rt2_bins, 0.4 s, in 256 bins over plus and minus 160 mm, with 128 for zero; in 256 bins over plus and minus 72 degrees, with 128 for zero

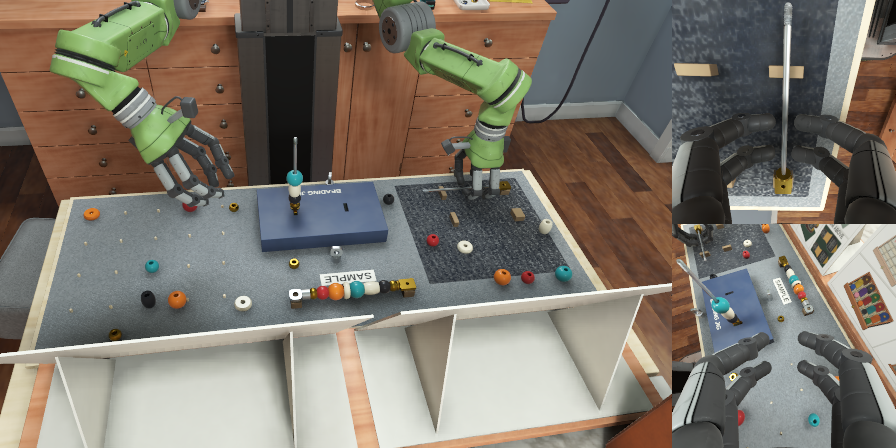R 590 -189 184, 22 61 -76, 94 -34 0, 30, tips 18 -23 147, 18 23 147, -18 23 147, -18 -23 147. L 467 333 19, 0 0 -100, -100 0 0, 17, tips 18 17 130, 18 -16 130, -18 -17 130, -18 16 130. Base. Camera 1249 -132 757, -69 16 -71, 16 99 6

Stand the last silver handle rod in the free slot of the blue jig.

0 128 128 128 128 128 128 195 128 128 128 128 128 128 128 128 128 128 128 128 128 128 128 128 128 128 242 128 124 129 128 132 129 128 132 128 128 124 129 128 128 128
